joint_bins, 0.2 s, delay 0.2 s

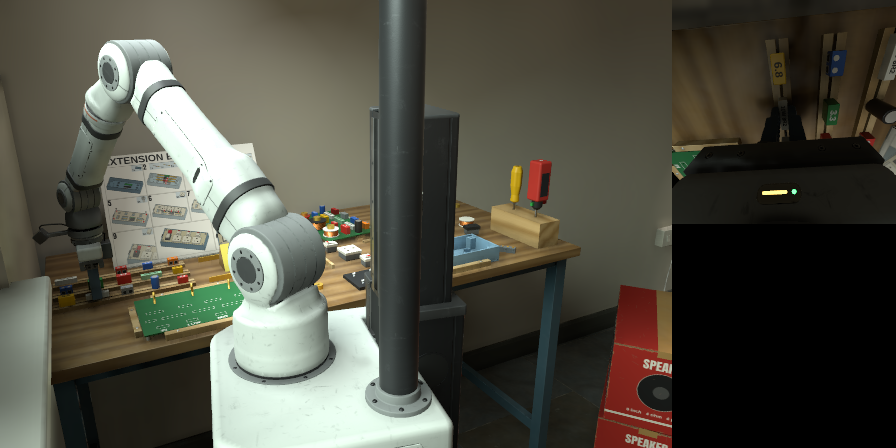R joints 52 44 94 0 42 -65, 413 -460 27, -1 1 -100, 22 -98 -1, 11. Torso joints 493. Base. Camera 142 766 544, -21 -93 -31, -97 23 -2

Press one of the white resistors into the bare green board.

129 115 138 128 131 127 0 128 128 128 128
